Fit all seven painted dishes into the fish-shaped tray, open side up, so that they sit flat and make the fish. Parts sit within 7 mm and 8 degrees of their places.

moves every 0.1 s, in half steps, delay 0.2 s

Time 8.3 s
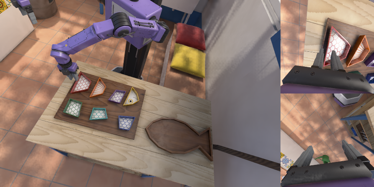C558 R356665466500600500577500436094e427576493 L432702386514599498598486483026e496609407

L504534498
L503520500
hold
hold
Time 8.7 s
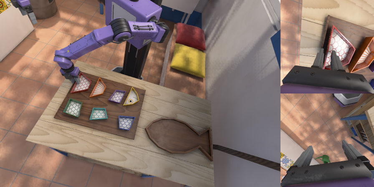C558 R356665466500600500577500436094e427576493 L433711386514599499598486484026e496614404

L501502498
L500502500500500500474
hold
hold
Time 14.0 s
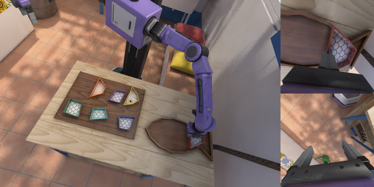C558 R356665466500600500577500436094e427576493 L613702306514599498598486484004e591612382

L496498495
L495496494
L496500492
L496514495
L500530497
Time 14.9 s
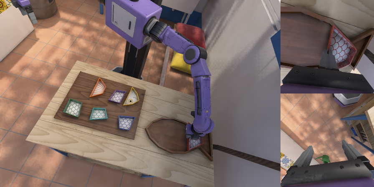C558 R356665466500600500577500436094e427576493 L612706305513599498598486483004e590615380

L500516500
L500510500499500502523
hold
hold
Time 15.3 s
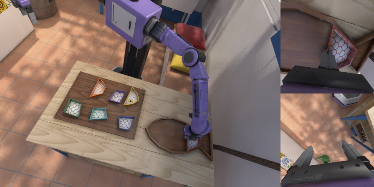C558 R356665466500600500577500436094e427576493 L612711305514599498598486483004e590618379

hold
hold
hold
L499472502
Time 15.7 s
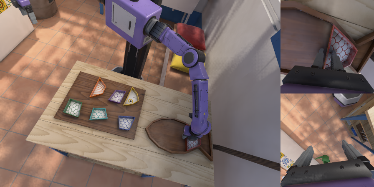C558 R356665466500600500577500436094e427576493 L613712305513599498598487483027e590619379

L497446500
L483430502501494498500
L464436508503486500500e488454509
L439448512506474499500e475454507
L418460514506466499500
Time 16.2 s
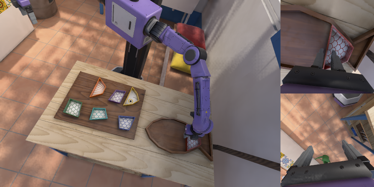C558 R356665466500600500577500436094e427576493 L612707305513599497598487483027e590614381

L402472515506458499500
L392482517507454500500
L386490520506452502500
L385496521506452502500
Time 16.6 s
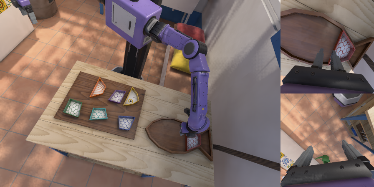C558 R356665466500600500577500436094e427576493 L600698307514599502599486500027e585607381

L383498520506452502500
L384498519506452502500
L384496519508452503500
L381496519506452505500
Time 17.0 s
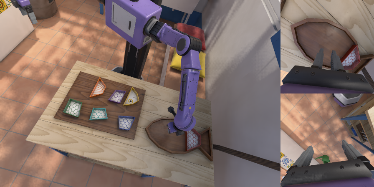C558 R356665466500600500577500436094e427576493 L581696310512599509595486527027e574602379

L383496520506452505500
L381498519505452504500e451496496
L384498519505452504500
L382496517504452505500
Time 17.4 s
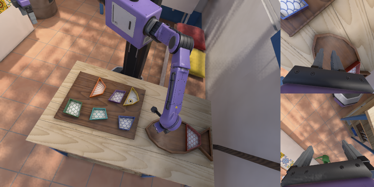C558 R356665466500600500577500436094e427576493 L561696313507599515584486552027e563600378

L382496517505452506500
L382496517505452506500
L381498516505452506500
L384498516504452505500
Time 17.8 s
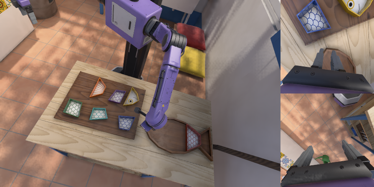C558 R356665466500600500577500436094e427576493 L542696316500598518567486573027e555599378

L382496515502452507500
L382496515502452507500
L381496516502452507500
L382498515501452506500
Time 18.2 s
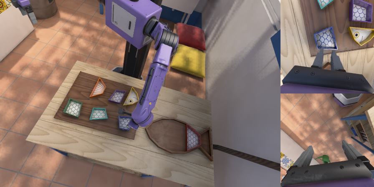C558 R356665466500600500577500436094e427576493 L524695318493598520547486587027e546600378

L382504515501452506500
L383510513500452507500
L388518514500454507500
L396524513500458507500
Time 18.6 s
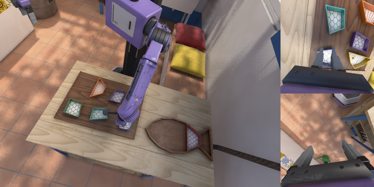C558 R356665466500600500577500436094e427576493 L502695321483597517518486597027e537600380

L414528511501466506500
L434532508499472504500
L460524503
hold
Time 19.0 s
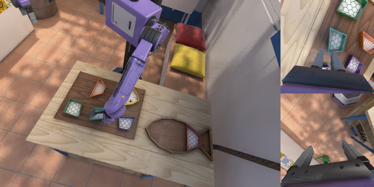C558 R356665466500600500577500436094e427576493 L484699323476596512494486599027e529602382

hold
hold
L494520505
L486542509
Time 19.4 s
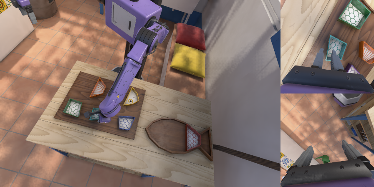C558 R356665466500600500577500436094e427576493 L479702324475596510487486598027e526605382

L482554511
L484548508
L489532504
L495520504
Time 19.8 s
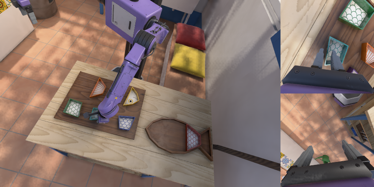C558 R356665466500600500577500436094e427576493 L477708325475596510487486598027e524608381

hold
hold
hold
L500500500500500500474
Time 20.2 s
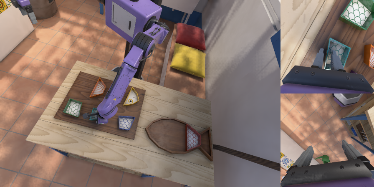C558 R356665466500600500577500436094e427576493 L476711326474596510487486598027e523610381

hold
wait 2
L500498500
L502488501
L502474501
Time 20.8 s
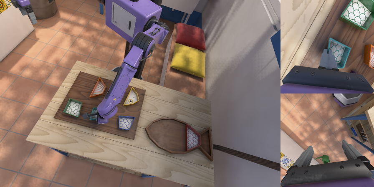C558 R356665466500600500577500436094e427576493 L476711326474596510487486598003e523610381

L502452501
L503438500
L516436499500506500500
L536444499500514500500
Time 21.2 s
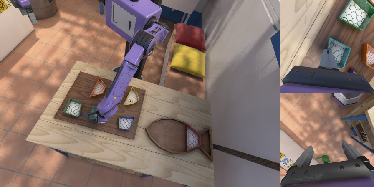C558 R356665466500600500577500436094e427576493 L476707326474596510487486598003e523608382

L560456500500526500500
L581466498500534500500
L597478497502542501500
L606486499503546500500
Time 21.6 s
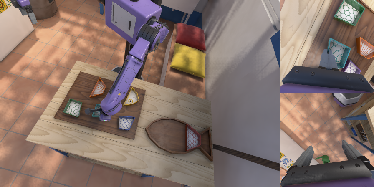C558 R356665466500600500577500436094e427576493 L482698326475596512496487599003e527601383

L611494498501548498500
L614498497501548498500
L614498497500548500500
L614498497500548500500
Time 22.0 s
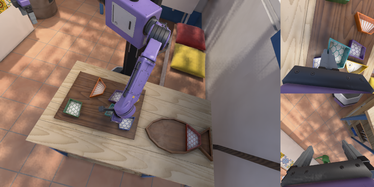C558 R356665466500600500577500436094e427576493 L500695325479596518522487597003e537598381

L614498497500548500500
L612498496501548498500
L614498497501548498500
L614498495501548498500
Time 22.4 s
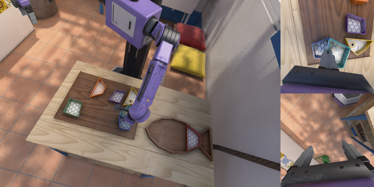C558 R356665466500600500577500436094e427576493 L519695324485596523548487587003e548597379

L615498496500548500500
L614498495500548500500e558508498
L614498495500548500500e557508500
L614500495501548498500e556510502
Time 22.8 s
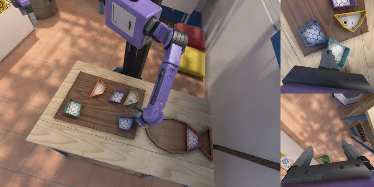C558 R356665466500600500577500436094e427576493 L538695324492596526570487570003e557597379

L614498495500548497500
L615500496500548497500
L614498495498548499500
L614500495501548498500
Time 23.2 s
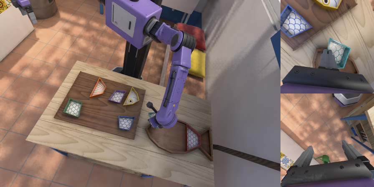C558 R356665466500600500577500436094e427576493 L555695323499596528585487551003e566599379

L614504495501548498500
L614508495501546498500
L608514493498544499500
L599520494498542499500
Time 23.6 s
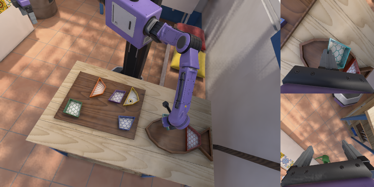C558 R356665466500600500577500436094e427576493 L576695322507596527597486522003e574600380

L584526495498536499500
L565528496501528498500
L540520497501516498500
Le512512501
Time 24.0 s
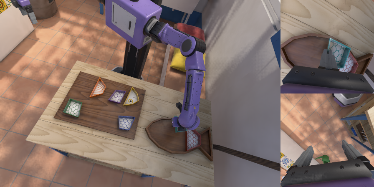C558 R356665466500600500577500436094e427576493 L592699321513596524599487499003e582604381

hold
hold
hold
hold
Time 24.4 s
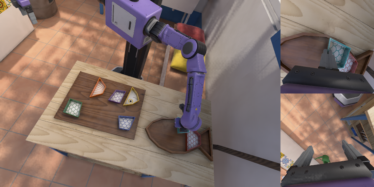C558 R356665466500600500577500436094e427576493 L596701320515596523599486494003e584607380

L500516500
L500532500
L500544500
L501544498
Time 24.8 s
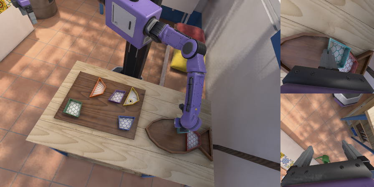C558 R356665466500600500577500436094e427576493 L596702320515596524599486494003e584607380

L501536498
L500526500
L499516502
L499510502499500502523
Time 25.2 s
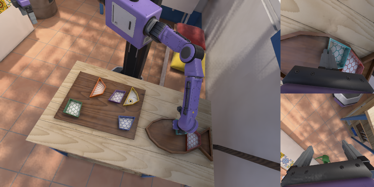C558 R356665466500600500577500436094e427576493 L596709320515596524599486494003e584611378

hold
hold
hold
hold
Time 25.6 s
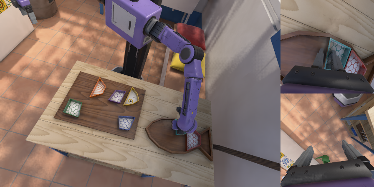C558 R356665466500600500577500436094e427576493 L596711320514596523599487494026e584613378

hold
L500472500
L497446500500502500500
L481430509498504499500
L460436520497506500500
L432448534496508499500e489428532
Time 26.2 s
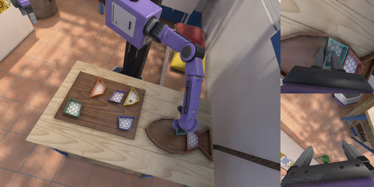C558 R356665466500600500577500436094e427576493 L596706320514596523599487494026e584610379

L409458545494510501500e482426534
L391472553494514501500e472428534
L380482561494516501500e465434531
L374490563493516502500e457442528
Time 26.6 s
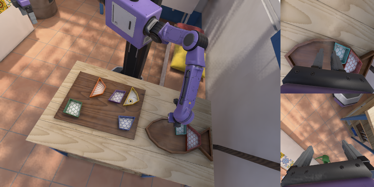C558 R356665466500600500577500436094e427576493 L584697326516597519598486489026e582599384

L371494564492516501500e454448525
L371496564493516502500e451454523
L371496564493516502500e447460521
L371496564493516502500e444466518
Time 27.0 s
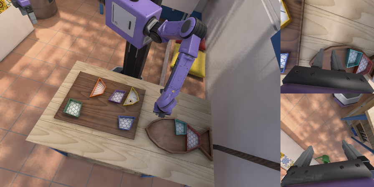C558 R356665466500600500577500436094e427576493 L564696336517598513597486481026e575588389

L368498564492516504500
L368498564492516504500
L368498564492516504500
L371498564492516504500e430480518
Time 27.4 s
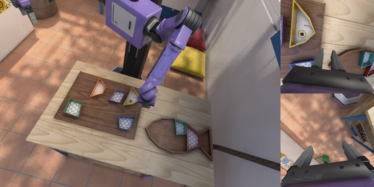C558 R356665466500600500577500436094e427576493 L542695346517598507595486472026e566582392

L371498564492518504500e430486518
L369502562494518505500
L371510564494518505500
L375518561494516505500
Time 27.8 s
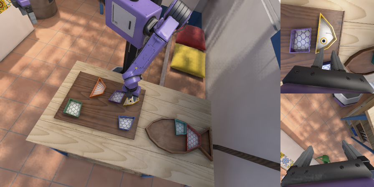C558 R356665466500600500577500436094e427576493 L521694357516599500592485464026e553578396

L383524557495514504500
L400530548495512504500
L423532537
L453526523498506503500
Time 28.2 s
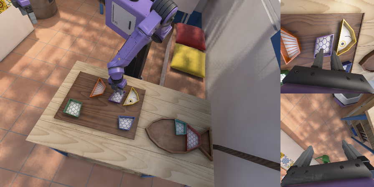C558 R356665466500600500577500436094e427576493 L501697367514599495589485456026e539578399

L477514511
hold
hold
hold
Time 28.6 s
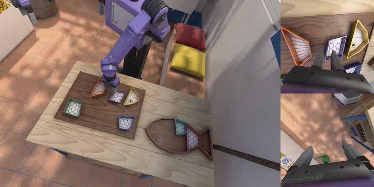C558 R356665466500600500577500436094e427576493 L493701370513599493587485453026e530580400

hold
L502524497e496514485
L506546495
L509558494
L508550493
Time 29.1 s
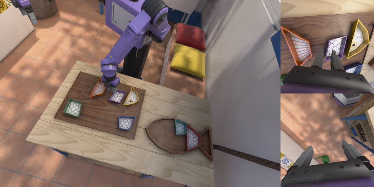C558 R356665466500600500577500436094e427576493 L493701371513599493587486453026e530580400

L505534496
L503520500
hold
hold
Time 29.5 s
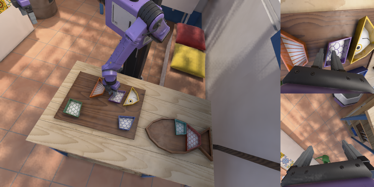C558 R356665466500600500577500436094e427576493 L494710369513599494587486453026e526585396

hold
L500500500500500500474
hold
hold
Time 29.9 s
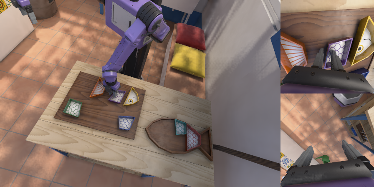C558 R356665466500600500577500436094e427576493 L494712370513599493587486453026e526586396

hold
L500498500
L500488500
L500474500
L500454500
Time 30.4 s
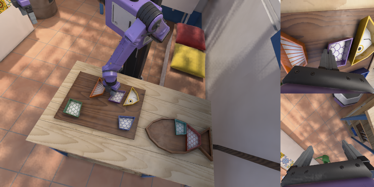C558 R356665466500600500577500436094e427576493 L494712370513599493587486453003e526586396

L504438498
L517436488500498500500
L535444476
L559458457500496500500
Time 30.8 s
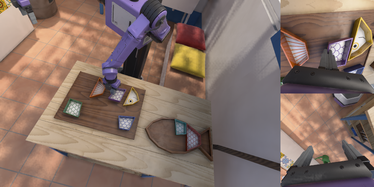C558 R356665466500600500577500436094e427576493 L494704369512599493587486453003e529582398

L580468442500496500500e575486486
L596478431500494500500e580494480
L606486424e579502477
L611494421498494499500e575508479
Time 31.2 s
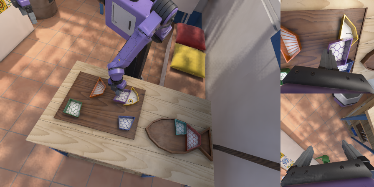C558 R356665466500600500577500436094e427576493 L504697362512599494588487455003e539578398

L611498421500494497500
L611498421500494497500
L612498419500494497500
L612498419498494499500e570524480
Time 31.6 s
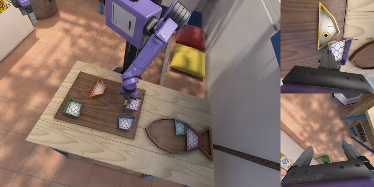C558 R356665466500600500577500436094e427576493 L522696349512599494590487458003e553579394

L612498419498494499500
L612498419500492500500
L612498419
L611498418498494499500
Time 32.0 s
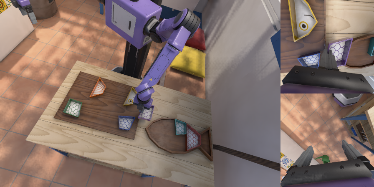C558 R356665466500600500577500436094e427576493 L541696336512599495591487461003e565583391

L611498418498494499500e553542482
L612498419498494499500e550548480
L612500419498494499500e548554479
L612504419498494499500e539560474
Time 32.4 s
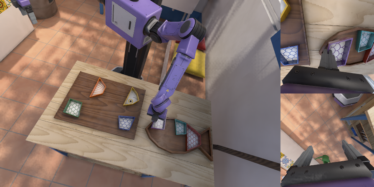C558 R356665466500600500577500436094e427576493 L557695324512599495592487464003e574589388

L610508419498494499500e531566471
L606514421498494499500e524574468
L596518427498494499500
L582524439498494499500
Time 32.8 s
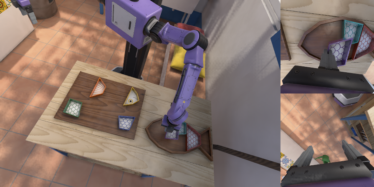C558 R356665466500600500577500436094e427576493 L578696309512599496594487468003e582599384

L563526452
L539518471
hold
L502500494
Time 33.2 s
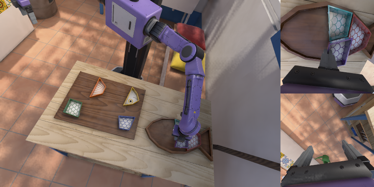C558 R356665466500600500577500436094e427576493 L592701299513599497595487470003e584612378

hold
L498498499
hold
L500508500
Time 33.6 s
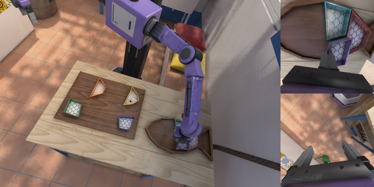C558 R356665466500600500577500436094e427576493 L593701298513599496595486470003e583614377

L497522500
L497534500
L497542500
L498538499
L498532499
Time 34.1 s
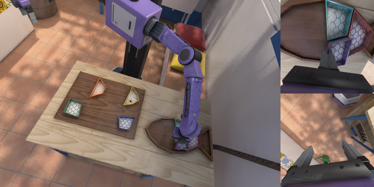C558 R356665466500600500577500436094e427576493 L593704298513599496595486470003e583616377

L500520500
L500512500
L499506502498500499523
hold
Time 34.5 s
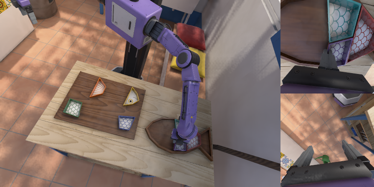C558 R356665466500600500577500436094e427576493 L592710297513599496595487470003e582619375

hold
L500500500500500500500
hold
hold
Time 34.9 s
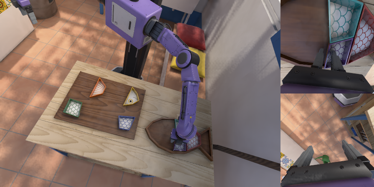C558 R356665466500600500577500436094e427576493 L592711298513599496595486471026e581619375

hold
hold
L500472500
L497446500
L480430507500500503500
